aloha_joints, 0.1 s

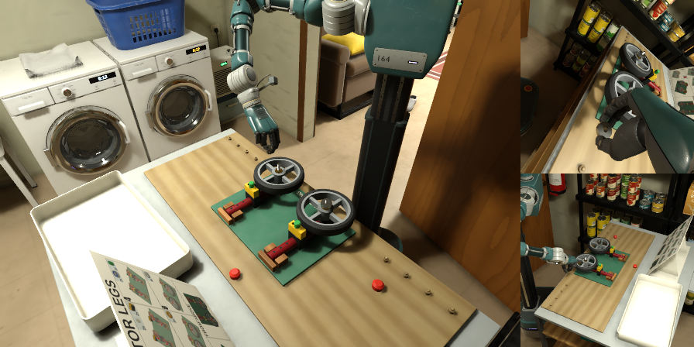R joints 68 103 -105 126 109 -32 -63, 287 -298 87, 0 0 -100, 47 88 0, 19, tips 15 29 124, 23 63 125, 5 64 126, -10 42 56, -22 42 51. Torso joints 792. Base. Camera 1060 118 703, -67 -39 -64, -47 88 -5
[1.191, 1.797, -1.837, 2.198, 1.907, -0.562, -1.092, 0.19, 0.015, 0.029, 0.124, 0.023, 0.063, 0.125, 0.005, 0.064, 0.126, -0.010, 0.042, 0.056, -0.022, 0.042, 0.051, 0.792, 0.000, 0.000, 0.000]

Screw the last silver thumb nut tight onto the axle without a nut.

[1.249, 1.719, -1.757, 2.146, 2.018, -0.829, -1.323, 0.04, 0.015, 0.049, 0.118, 0.022, 0.055, 0.122, 0.005, 0.053, 0.121, -0.011, 0.042, 0.056, -0.021, 0.041, 0.051, 0.792, 0.000, 0.000, 0.000]
